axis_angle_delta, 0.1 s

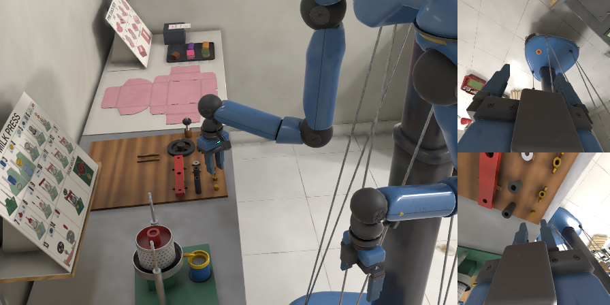R 329 -417 101, 0 0 -100, -96 -29 0, 28. L 220 216 154, 0 0 -100, 0 -100 0, 94. Base. Camera 789 906 1115, -30 -77 -57, -92 39 -5

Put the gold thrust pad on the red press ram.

right position: -0.1 -0.1 0.0; rotation: 0.78 -0.62 -0.05 0.1
left position: 0.0 -0.1 0.0; rotation: 0.74 -0.67 0.08 0.1
base: 0.0 0.0 0.0
